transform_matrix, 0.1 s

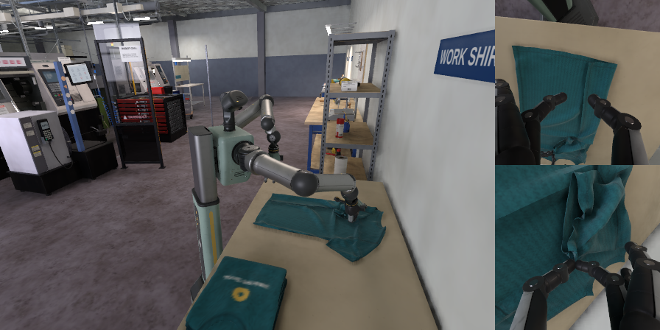R 566 -445 53, 48 23 -84, 76 37 54, 0, tips 0 -12 143, 23 78 145, 0 3 141, -23 78 145. L 277 -84 204, 0 0 -100, 63 78 0, 32, tips 0 25 145, 23 -101 131, 0 -24 147, -23 -103 129. Base. Camera -370 -1327 822, 34 87 -36, 93 -38 -3
right matrix: -0.434 0.760 0.484 0.566 0.901 0.369 0.229 -0.445 -0.004 0.535 -0.845 0.053; gripper: 0.000; thumb: 0.000 -0.012 0.143; index: 0.023 0.078 0.145; middle: 0.000 0.003 0.141; ring: -0.023 0.078 0.145
left matrix: -0.775 0.632 -0.004 0.277 0.632 0.775 -0.001 -0.084 0.003 -0.004 -1.000 0.204; gripper: 0.032; thumb: 0.000 0.025 0.145; index: 0.023 -0.101 0.131; middle: 0.000 -0.024 0.147; ring: -0.023 -0.103 0.129
base: 0.000 0.000 0.000

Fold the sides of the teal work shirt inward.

right matrix: -0.434 0.760 0.483 0.564 0.901 0.369 0.229 -0.446 -0.004 0.535 -0.845 0.047; thumb: 0.000 0.015 0.127; middle: 0.000 -0.027 0.120
left index: 0.023 -0.103 0.128
